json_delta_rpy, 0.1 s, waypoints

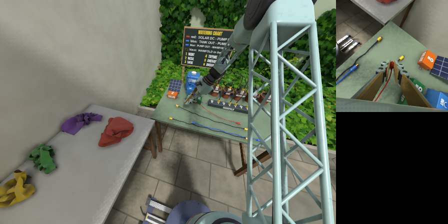R 826 304 117, -11 48 -87, 87 47 15, 14. Base. Camera 56 235 782, 65 22 -73, 31 -95 0

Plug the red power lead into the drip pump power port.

{"arm": {"position": {"x": 40.7, "y": 6.2, "z": 17.5}, "rotation": {"roll": -14.1, "pitch": -8.9, "yaw": 7.8}, "grip": 0.00}}
